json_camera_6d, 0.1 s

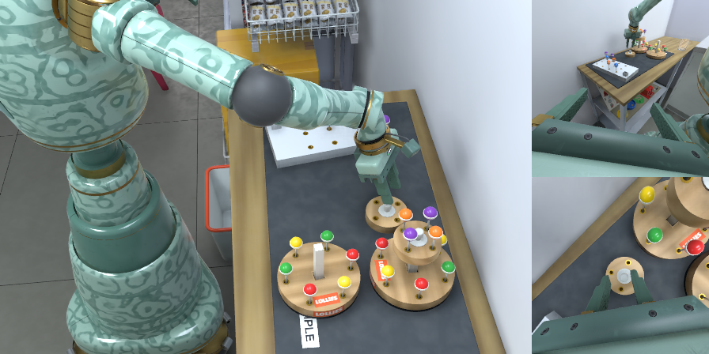R 254 28 1327, 36 73 58, -45 68 -58, 36. L -222 -401 1612, 73 66 -19, -68 68 -28, 110. Base. Camera 1095, -6 -68 -73
{"right": {"position": [0.254, 0.028, 1.327], "rotation": [0.820, 0.052, -0.570, -0.449, 0.676, -0.584], "gripper": 0.036}, "left": {"position": [-0.222, -0.401, 1.612], "rotation": [0.053, -0.333, -0.942, -0.681, 0.677, -0.278], "gripper": 0.110}, "base": [0.000, 0.000, 0.000]}

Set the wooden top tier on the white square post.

{"right": {"position": [0.253, 0.030, 1.326], "rotation": [0.822, 0.053, -0.567, -0.448, 0.675, -0.586], "gripper": 0.036}, "left": {"position": [-0.222, -0.401, 1.612], "rotation": [0.053, -0.333, -0.942, -0.681, 0.678, -0.278], "gripper": 0.110}, "base": [0.000, 0.000, 0.000]}
